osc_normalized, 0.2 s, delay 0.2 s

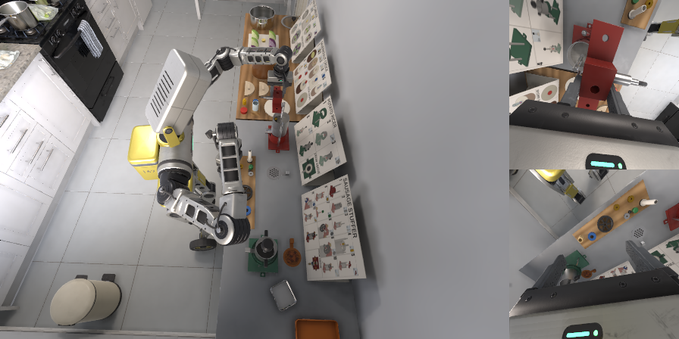R 261 -120 380, 0 0 -100, 50 87 0, 110. L 512 278 348, -1 0 -100, -99 14 1, 44. Base. Camera 278 -566 1161, 8 47 -88, 99 -11 3

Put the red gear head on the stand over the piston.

[0.000, 0.000, 0.000, 0.000, 0.000, 0.000, -1.00, 0.063, -0.009, -0.044, 0.000, 0.000, 0.000, 0.38, 0.000, 0.000, 0.000]
